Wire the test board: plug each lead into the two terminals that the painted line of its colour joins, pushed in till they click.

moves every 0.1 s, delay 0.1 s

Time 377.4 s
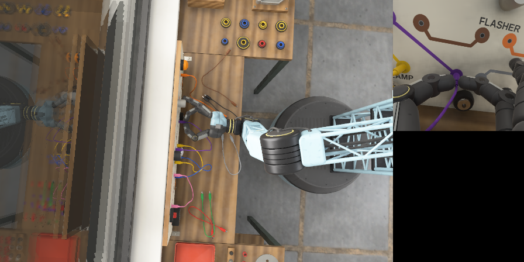C585 R492846289401495509510487599004t500483659i530594677m500510661r470594677e566737255

R492500502
hold
hold
R496500501499500500500i500501499m500469477r500501499
R499500500t500515491i500509495m500478485r500509495
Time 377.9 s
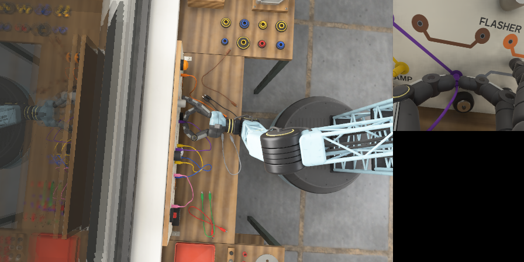C585 R491846289401495509510487599004t500483659i530594677m500510661r470594677e566737255

R500500500t500505496i500520489m500495494r500517491
R501500499t500504499i500527483m500501499r500523486
R505499499499500498500t500500499i500519487m500506499r500520487
R510498499499501494500t500496499i500512490m500510499r500515489
R511496500499502489500t500490500i500506495m500513499
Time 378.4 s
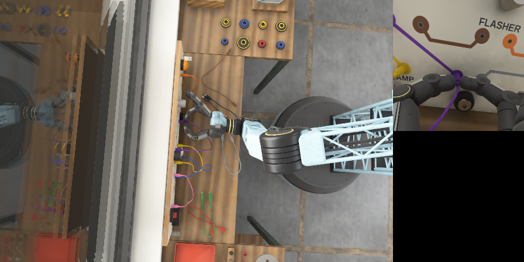C585 R493846289400497509509488599006t500483658i530620661m500513660r470619662e566736255

R509495499499502485500t500491500m500509500
R507495499498502483500t500495500m500504501r500501499
R507495499498502482500
R507495499498502482500
R507495499498502482500r500502498e502456492
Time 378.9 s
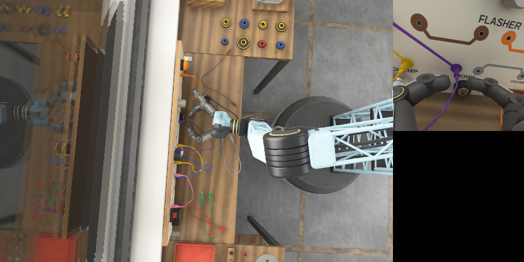C585 R498844288404525513510488599024t500475658i530625657m500523660r470623658e564717254

R507495499498502481500e503455495
R508495498499502482500e504456499
R506495499499502485500e504465502
R505497500499501488500e504474501
hold
